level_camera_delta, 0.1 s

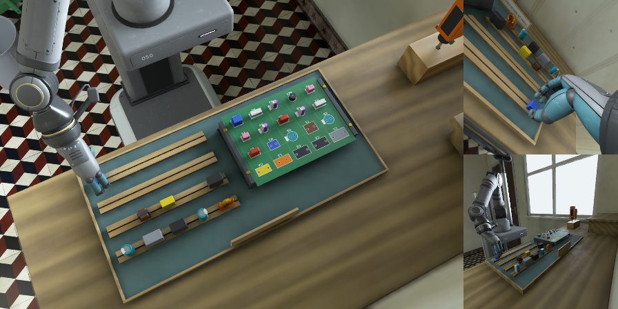R -258 751 262, 0 100 0, 46 0 -89, 22, tips 12 22 104, 20 57 105, 5 57 105. Base. Camera 796, 0 92 38, 100 -1 0

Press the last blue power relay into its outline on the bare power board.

R500508500500500500491t501504500i500495500m500495500 B500500500
